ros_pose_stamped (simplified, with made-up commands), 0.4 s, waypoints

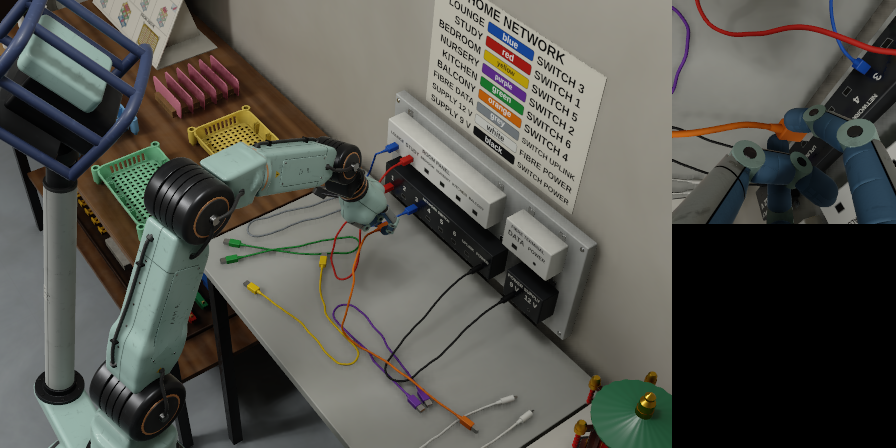R 536 100 192, 44 0 -90, 90 2 44, 19, tips 0 28 102, 13 1 145, -12 1 144. Base. Camera -269 -919 1465, 40 59 -70, 83 -56 1
pose: {position: {x: 0.5362, y: 0.1002, z: 0.1924}, orientation: {x: 0.681, y: 0.696, z: 0.161, w: 0.161}}
gripper: {position: 0.0192}
thumb: {thumb_x: 0.0000, thumb_y: 0.0280, thumb_z: 0.1020}
index: {index_x: 0.0129, index_y: 0.0014, index_z: 0.1448}
middle: {middle_x: -0.0117, middle_y: 0.0009, middle_z: 0.1438}
base: {forward: 0.0000, left: 0.0000, turn_left: 0.000}

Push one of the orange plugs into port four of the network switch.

pose: {position: {x: 0.6069, y: 0.1205, z: 0.1311}, orientation: {x: 0.675, y: 0.702, z: 0.161, w: 0.159}}
gripper: {position: 0.0203}
thumb: {thumb_x: 0.0000, thumb_y: 0.0281, thumb_z: 0.1024}
index: {index_x: -0.0123, index_y: -0.0020, index_z: 0.1300}
middle: {middle_x: 0.0135, middle_y: -0.0001, middle_z: 0.1291}
base: {forward: 0.0001, left: 0.0000, turn_left: 0.000}
